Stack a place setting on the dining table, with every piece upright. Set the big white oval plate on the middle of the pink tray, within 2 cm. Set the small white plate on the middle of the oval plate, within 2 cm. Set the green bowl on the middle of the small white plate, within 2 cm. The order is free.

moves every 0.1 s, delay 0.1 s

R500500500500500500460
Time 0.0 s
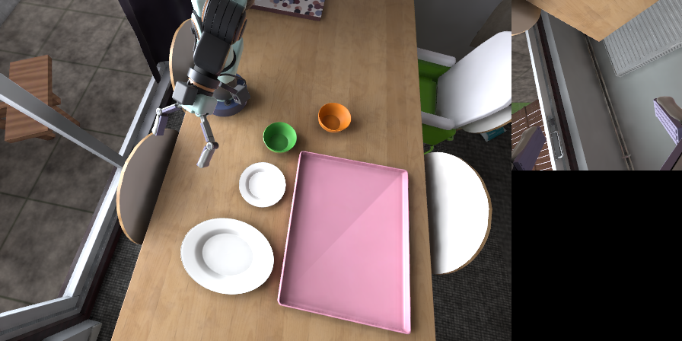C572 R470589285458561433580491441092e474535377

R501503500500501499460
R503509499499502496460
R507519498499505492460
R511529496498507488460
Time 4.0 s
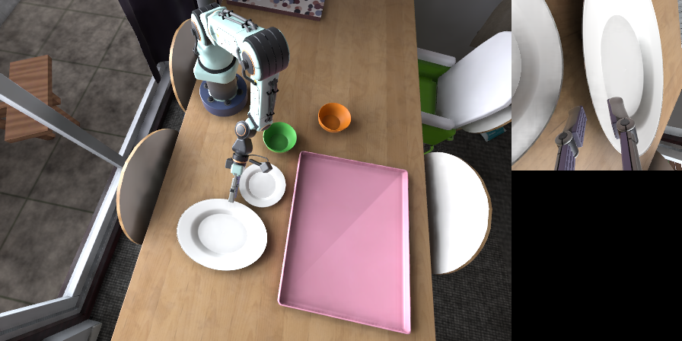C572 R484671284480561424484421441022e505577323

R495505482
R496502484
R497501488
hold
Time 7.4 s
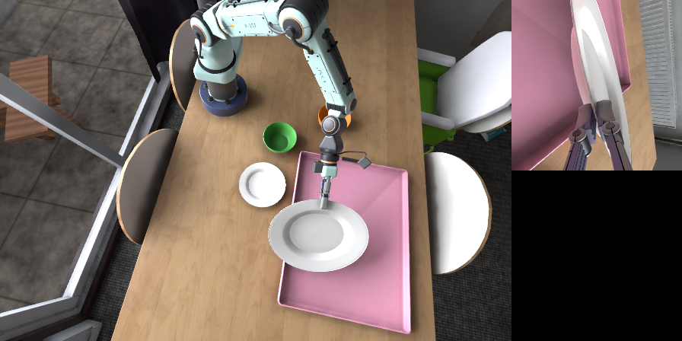C572 R549652276496555416497416445003e521572340

R555508503500491500500
R544506503500493500500
R531505502499495500500
R517502501499497500500
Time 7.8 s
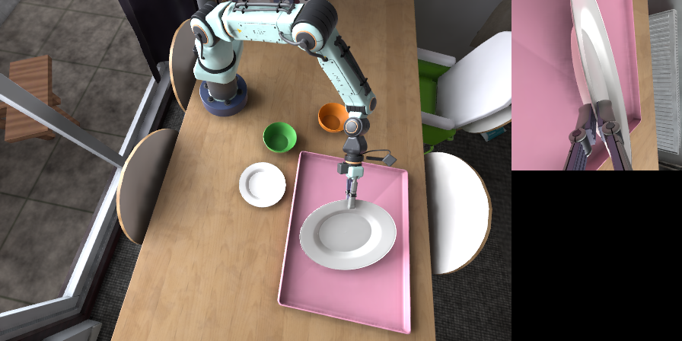C572 R567654277504556417503417444003e528579343

hold
hold
hold
hold
R501505499498500500500
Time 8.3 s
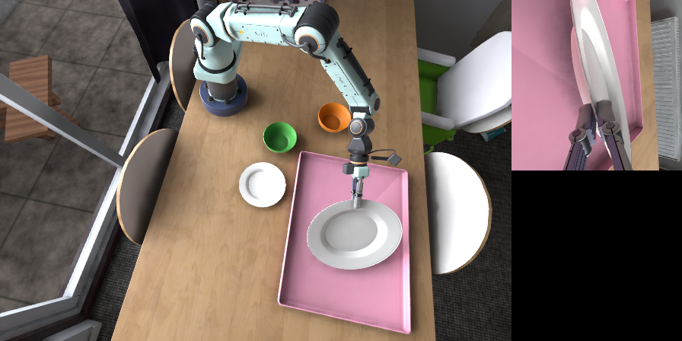C572 R570655277506556417504417444003e530581344

R502512499
R503518500
R503521502
R502521505
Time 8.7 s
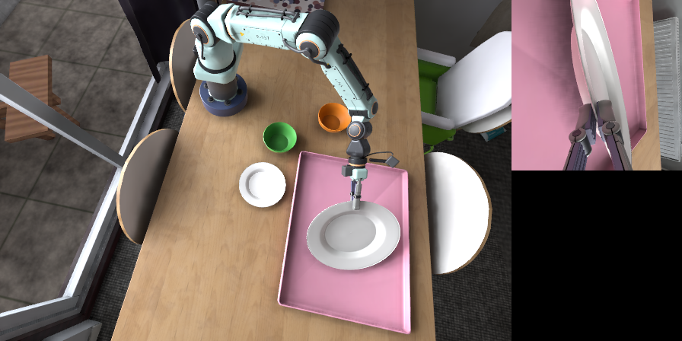C572 R571659277506555417504417445003e531584343

R501520508
R500519509e503513498
R500518508e502511498
R499517507
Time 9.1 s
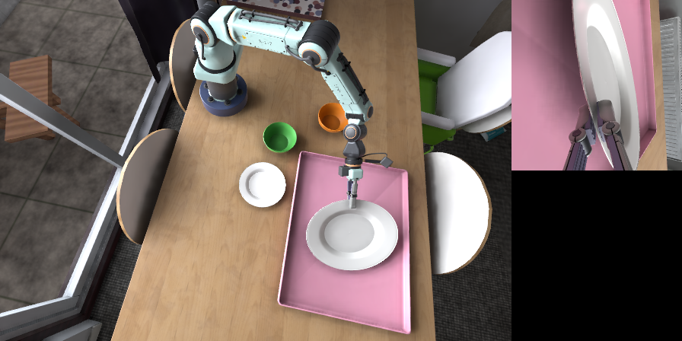C572 R571665279506554416504416446003e533590344

R499518507
R499517506
R499515505
R499510504
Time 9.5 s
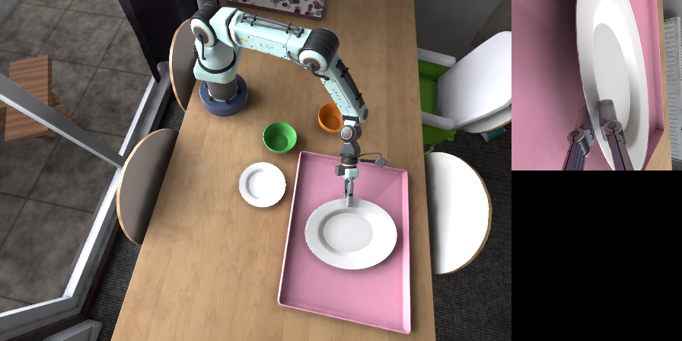C572 R571670281506553415503415448006e534594344

R500506503503500501514
hold
R500502501
hold
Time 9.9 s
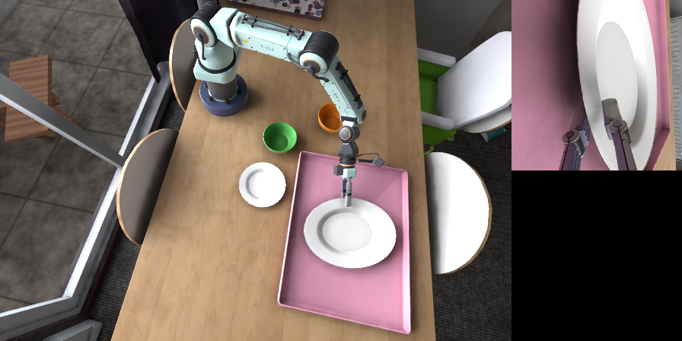C572 R571673282506554416504416446019e535596344

hold
hold
R500499507
R499498515
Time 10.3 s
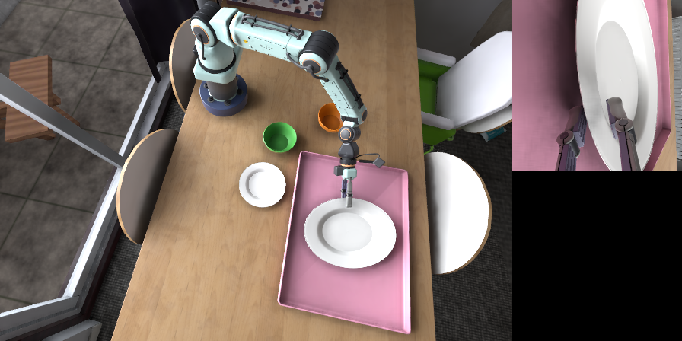C572 R571673282506555417504416445020e534595344

R499496523
R497494526
R495489523501501500500
R490485517503502500500
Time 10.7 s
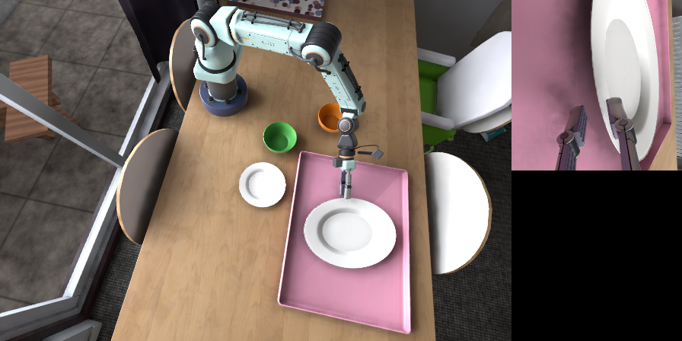C572 R570671289506555417504416445020e535593346

R478484513506505500500
R465485511509509500500
R454486513510514500500
R449485516510517500500e478468491
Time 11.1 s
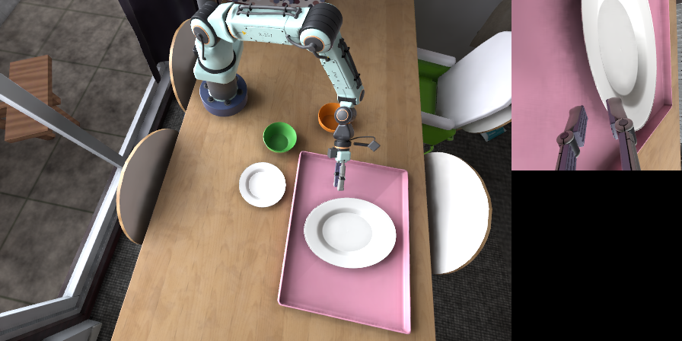C572 R562666293501561420500420439020e533584347

R450487520508520499500
R454489522506521499500
R460494522504523499500
R464497522503523500500
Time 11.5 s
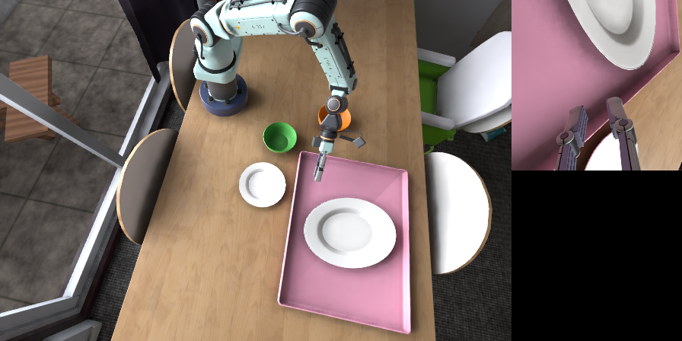C572 R546662300485568428485426434020e526574345

R468500522502523500500
R470503521501523500500
R472505520500523500500
R475507520500523501500
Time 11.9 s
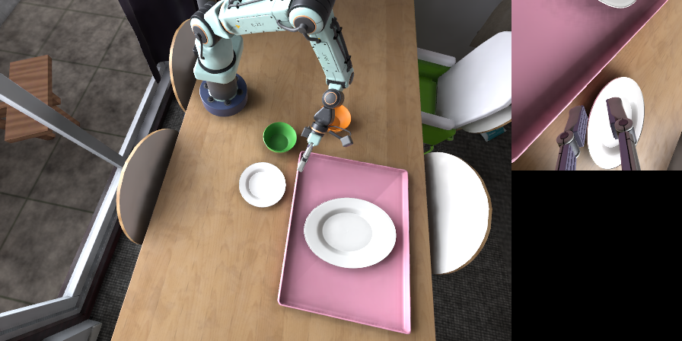C572 R535662307467569436468428439020e525572345

R477507518500521501500
R481507516500519501500
R485506512499515500500
R490505509500511500500e504503502
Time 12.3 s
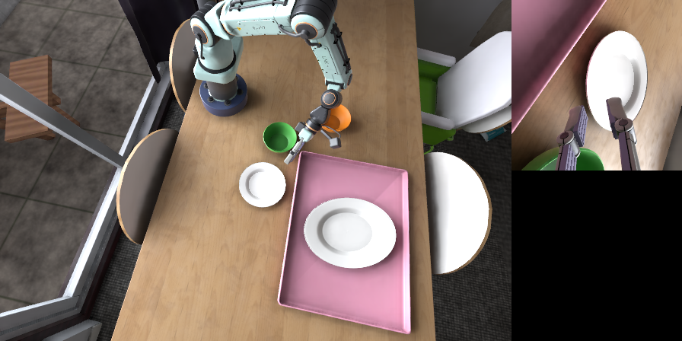C572 R528664313452569445455427448020e527574345

R494503505500506500500
hold
hold
hold
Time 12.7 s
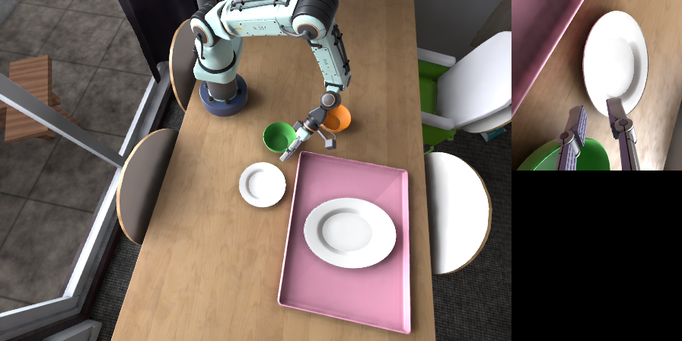C572 R526665315448569449451427452020e527575345

R498506497
R496512494
R493520491
R492523490
R492519490
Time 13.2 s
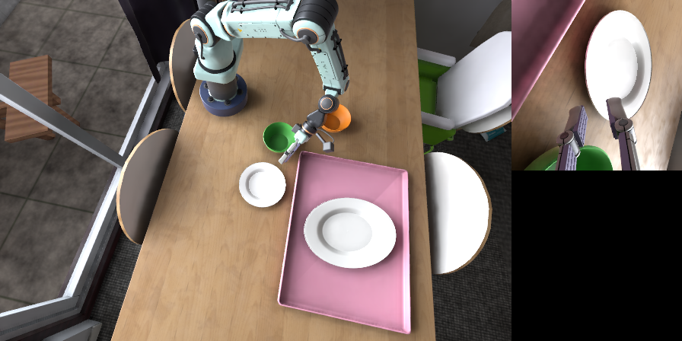C572 R525668314448569449451427452020e528578344

R492513491
R492507492
R492503492
R492501492
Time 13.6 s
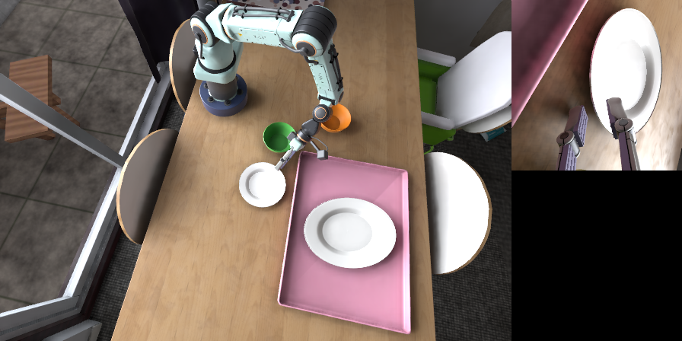C572 R522674310448569449451427452020e528582341

R493500492
R495500495
hold
hold
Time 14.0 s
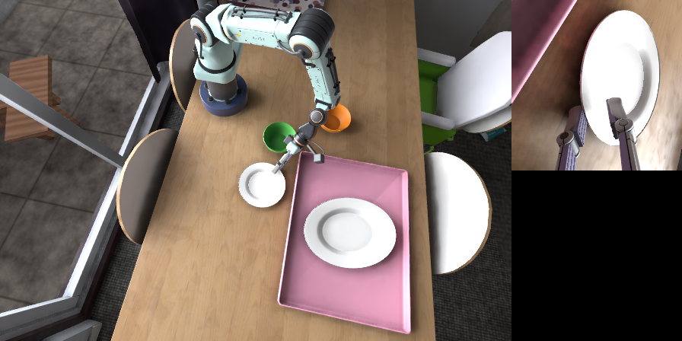C572 R520674308448569449451427452020e527581340

hold
R500499500500500500480
hold
hold
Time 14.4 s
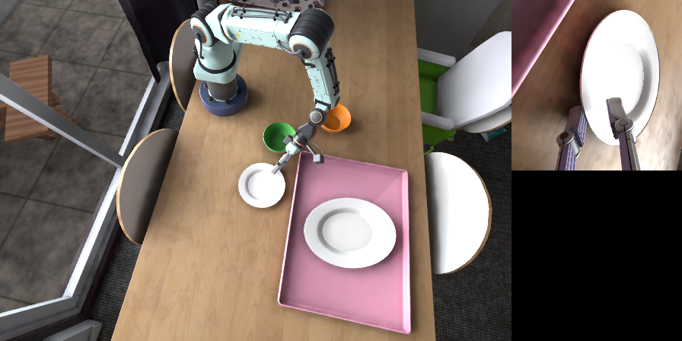C572 R519674308448569449451427452017e527581340

hold
R500500500
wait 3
R500493500
R501485499
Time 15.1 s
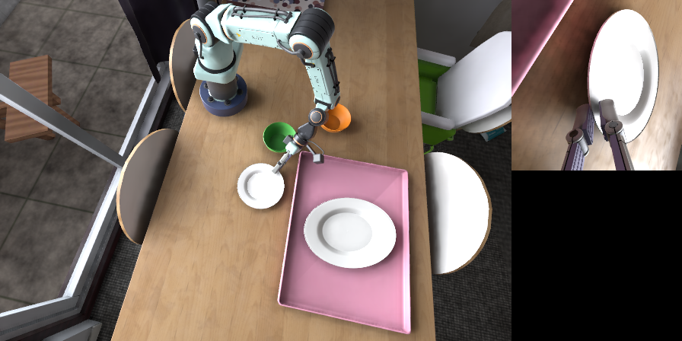C572 R519674308448568449452427452007e527581340

R503476496500497500500
R507471492500493500500
R514467486499487501500
R522466479499482501500
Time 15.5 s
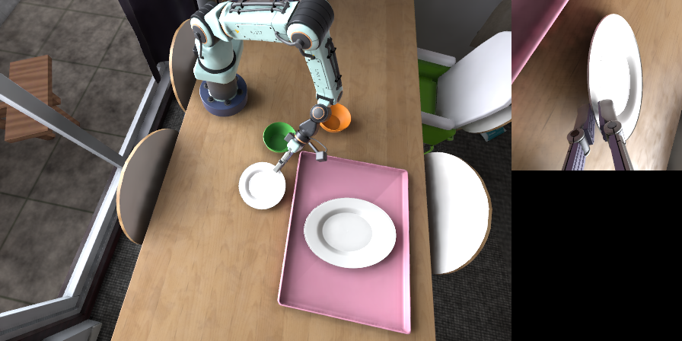C572 R520667307449568447453427451005e525576341

R529467474498479501500
R533470470498478501500e492485505
R539474469497477501500
R543479467498477501500
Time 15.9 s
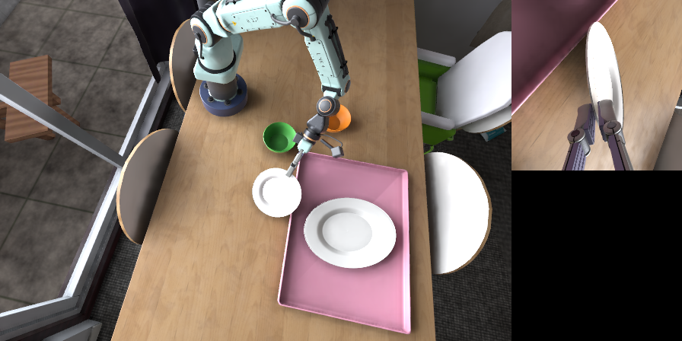C572 R529657299462568437465426442005e522568344

R548485466498477501500
R551490465499477501500
R554496466499478500500
R556499467499478500500
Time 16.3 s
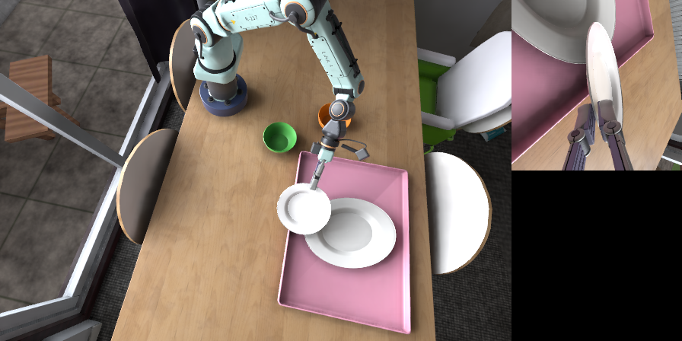C572 R544651288480567428482426436005e522568344

R555503471500479500500
R551504475501481500500
R540504482501485500500
R528503489501489500500
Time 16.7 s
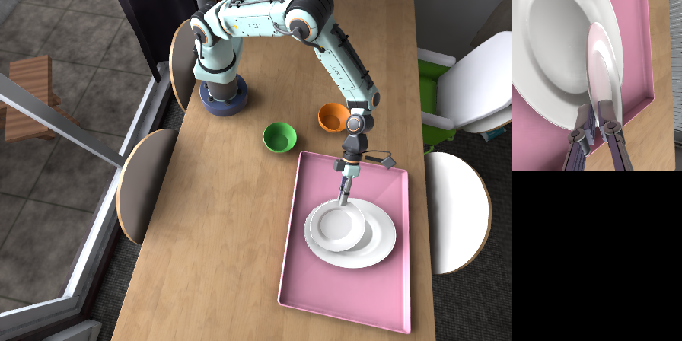C572 R562652277498568426498426432005e525574342

R516501495
R508501498500497500500
hold
hold
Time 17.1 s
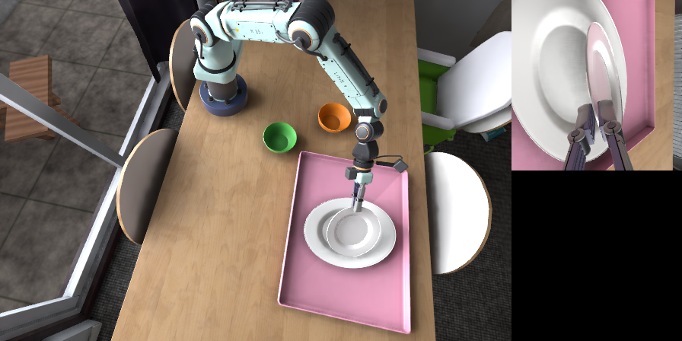C572 R569653274505569427505427432005e526578341

hold
R501502497
R501505495
R501510497e501510494
R501514501e502510495
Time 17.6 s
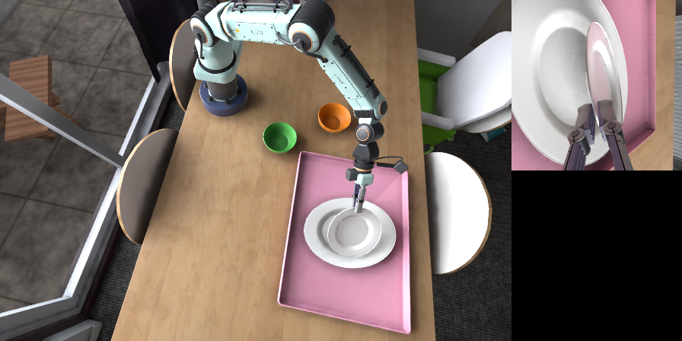C572 R570654274505569427505427432005e526579341

R500517506
R500518507
R499518508
R499517506
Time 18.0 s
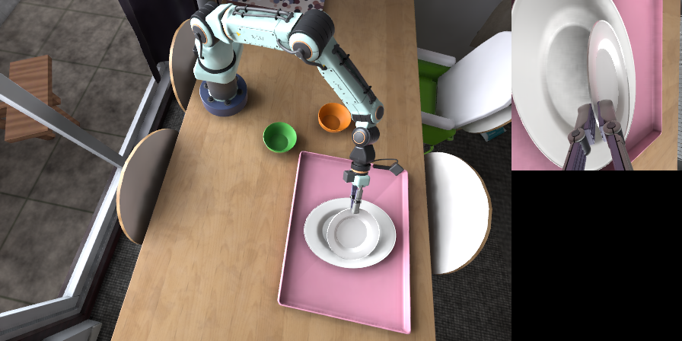C572 R570659274505568427505427432004e527582340

R499518505
R500517504
R500515503
R500514503
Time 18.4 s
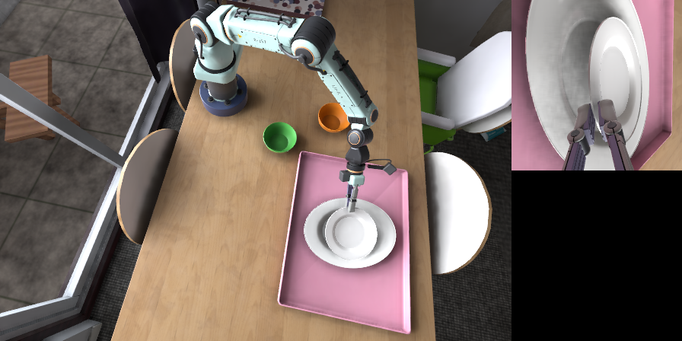C572 R570664276505568426505426433005e529585340

R500509502
R500505501501500500510
R500502501501500500508
hold
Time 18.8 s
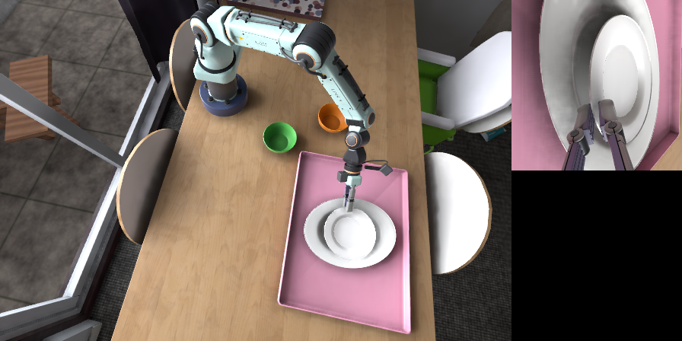C572 R570668277505568426505426433006e530588340

R500500500
hold
hold
R499497504
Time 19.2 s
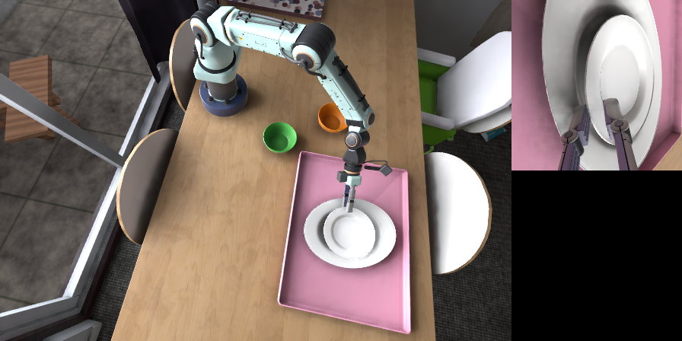C572 R570668277505568427505427432014e530588340

R499495509
R499490514
R499485515501500499516
R497486513504499496500
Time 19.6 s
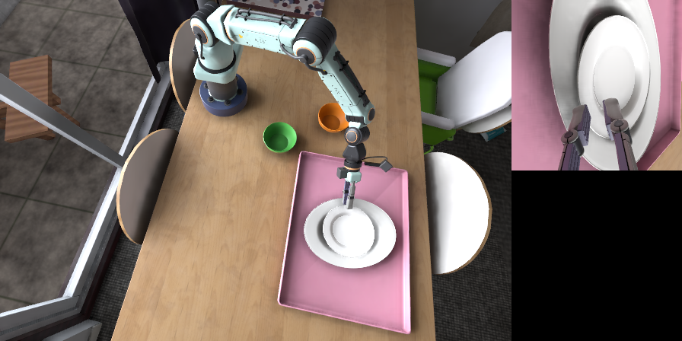C572 R569666280505568427505427432014e530586341

R495490510508498493500
R491495508512497490500
R488497508515496487500
R484497511517496486500
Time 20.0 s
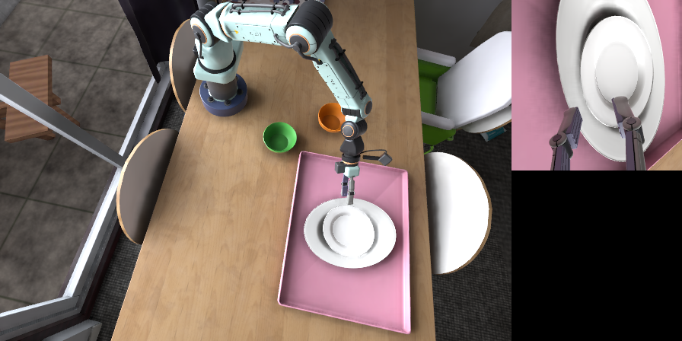C572 R567663284513574434501433426030e525578340

R480497513518497485500
R475496517519497485500
R470496519519498485500e454476484
R465497522519498486500e452477486
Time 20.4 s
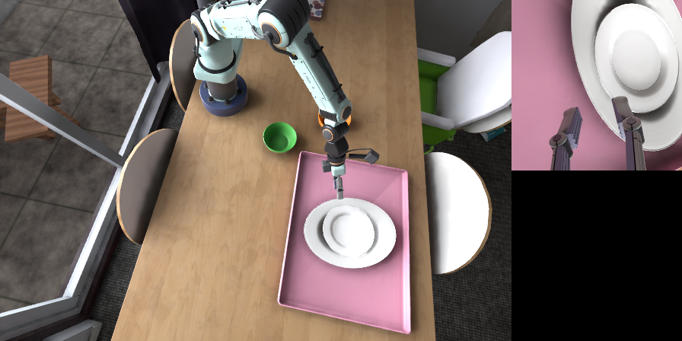C572 R560662288529582451494450413030e513569334

R461497525519499486500e451480488
R457497528520500487500
R453496530520500487500
R450497532521501488500
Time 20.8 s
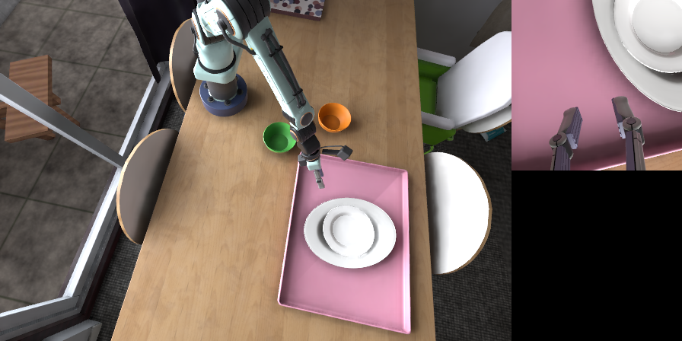C572 R547661297542585470489472405030e497561330

R447498534521501488500
R445498535521501489500
R444498536521500490500
R447498535521500491500
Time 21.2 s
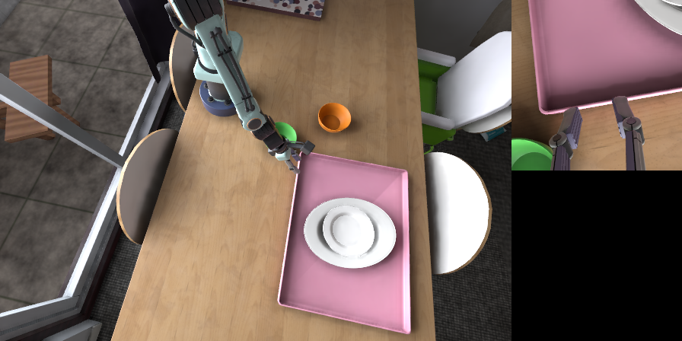C572 R529660308554584490485497401030e480557329

R452499532520499492500
R462499525516499494500e466503499
R473500518511499496500
R484500510
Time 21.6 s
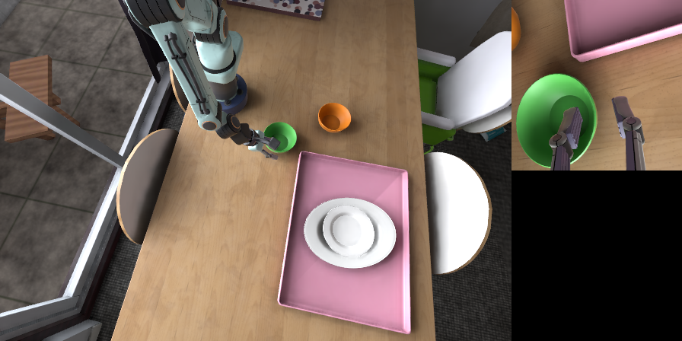C572 R514659318561579507486519403030e467557329

R493500505503500500500
hold
hold
R500500499500500500500
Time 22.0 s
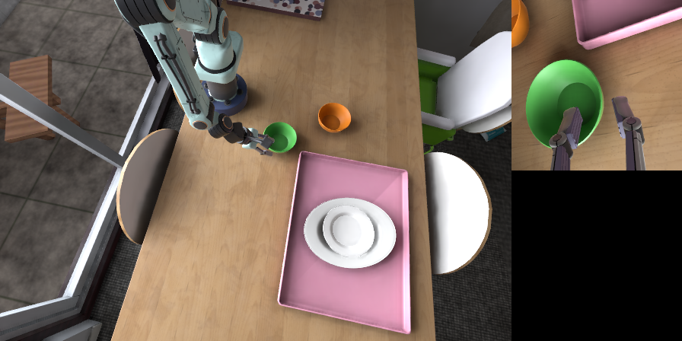C572 R511659320561578510487523404030e463557329

hold
R501503500
R503508500
R507514501
R510519501
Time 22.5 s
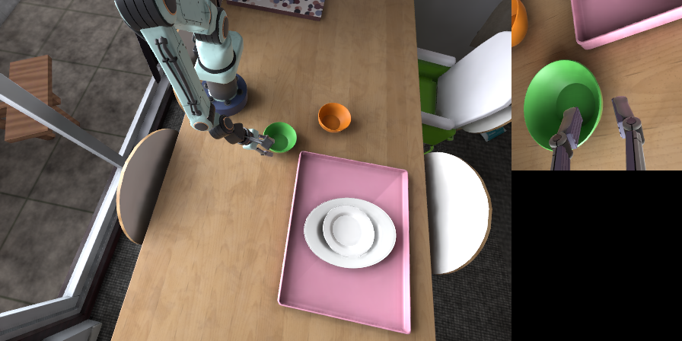C572 R512661320562578510487523404030e463558328

R512520501
R513519501
R512516501
R511514502
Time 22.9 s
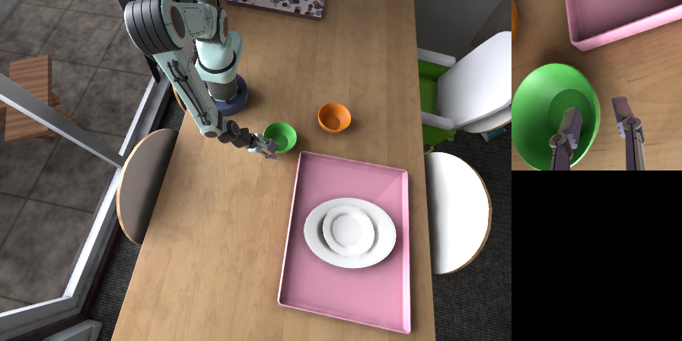C572 R516667320562578510487523404030e465564323

R508511502
hold
hold
hold
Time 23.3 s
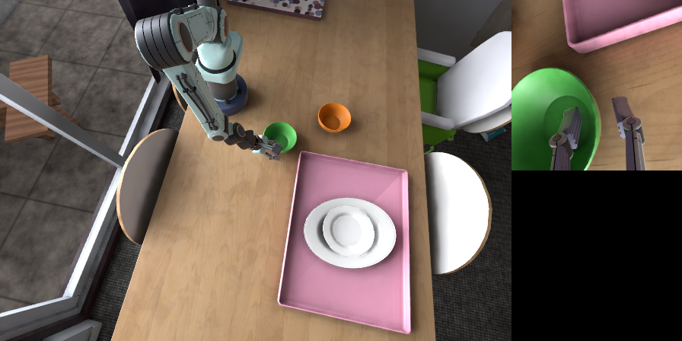C572 R518671321562578510487523404030e468568320

R500500500500500500470
hold
hold
hold
hold
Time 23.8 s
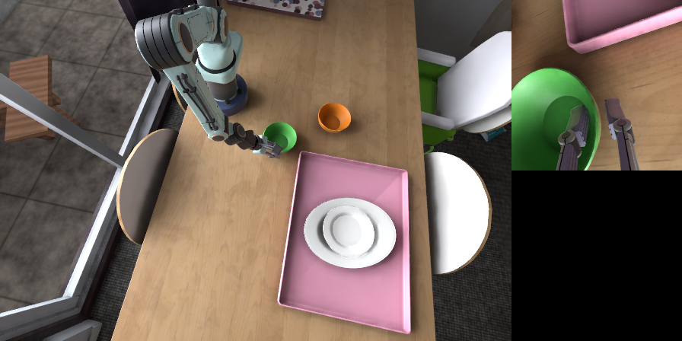C572 R519671321562578510487523404009e468568320

hold
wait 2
R501492497500502500500
R503484493500504500500
R509474482500509500500
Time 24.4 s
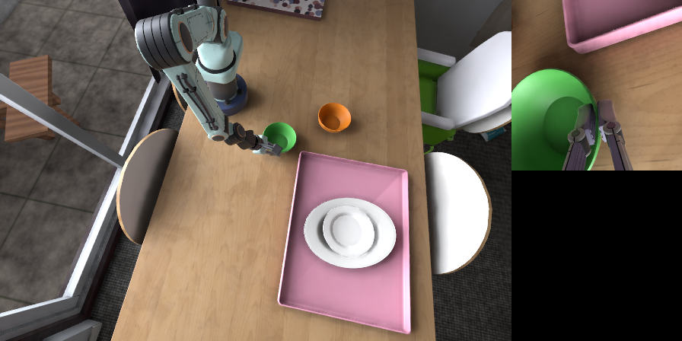C572 R518670321562578510486523404004e468567320

R515470471501514500500
R523471458501518500500
R528476450501519500500
R532483444500520499500e513500500
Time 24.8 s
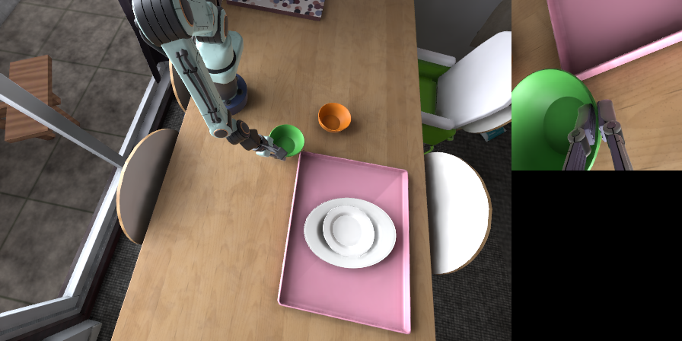C572 R523661312562578502473524407004e470560325

R533488442500519499500e514507494
R534493441500520499500e516513490
R534496441500519500500e519517488
R535499441500519500500
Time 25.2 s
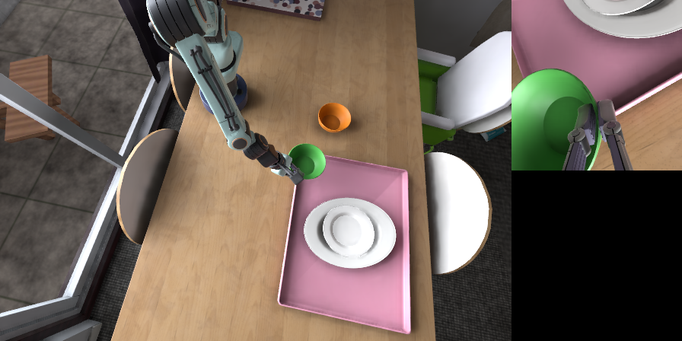C572 R533657293561578489454524415004e475562324

R534501441500519500500
R534503441500520499500
R534505442500521499500
R532506445500521500500
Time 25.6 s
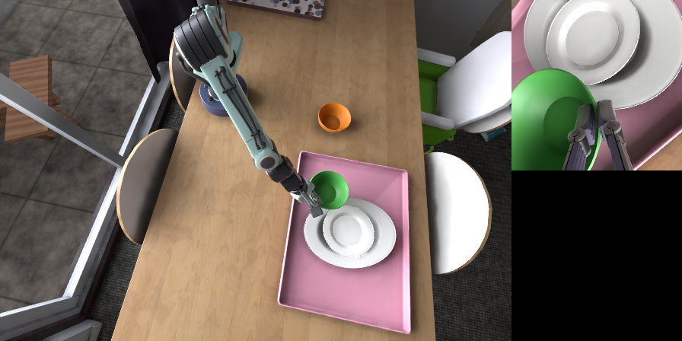C572 R545656273558578476436525427004e482569320

R529506450500520500500
R523506461500516500500
R516505473500511500500
R509503486500507500500
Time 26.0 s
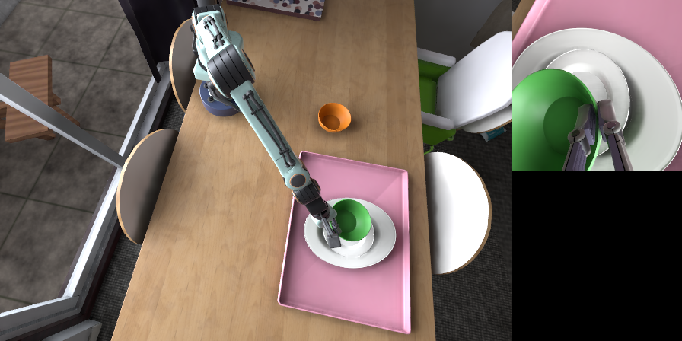C572 R555658256551578464421525443004e492580316

hold
hold
hold
R500506500
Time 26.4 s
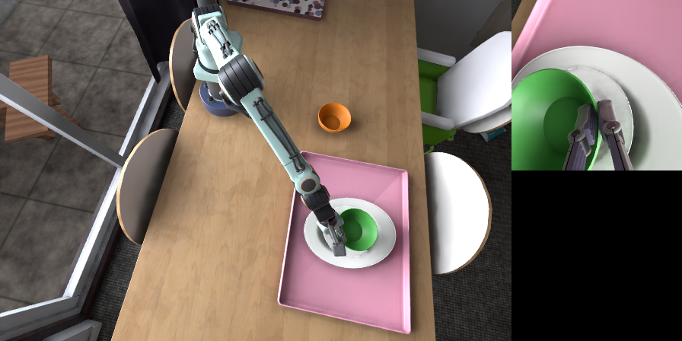C572 R557659253549578461418525448004e495583316

R501511500
R502516500
R502518500
R501517500
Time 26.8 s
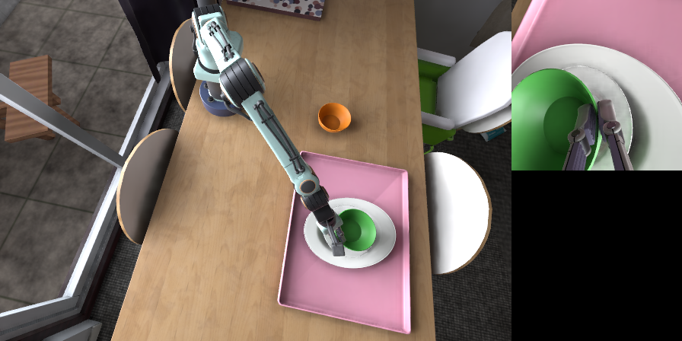C572 R558662253549578461418525448004e496585315

R500514500
R500509500
R500505500500500500514
hold
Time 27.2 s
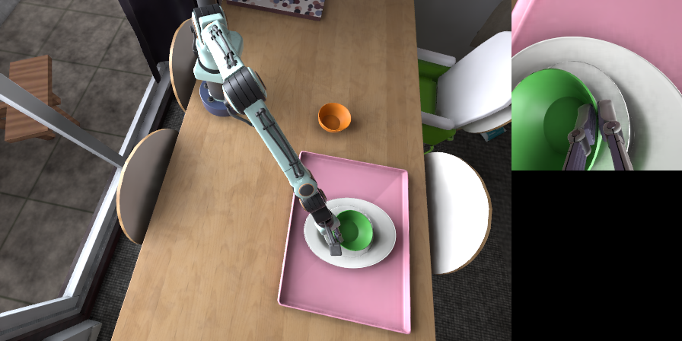C572 R558667253549578461418525448004e497589314

hold
hold
hold
hold
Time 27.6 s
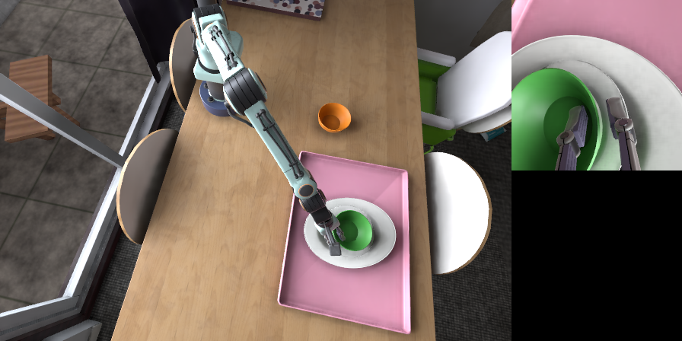C572 R558667253549578461418525448020e497589314

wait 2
R496493503
R492486507
R487476511
R484469513500500500540
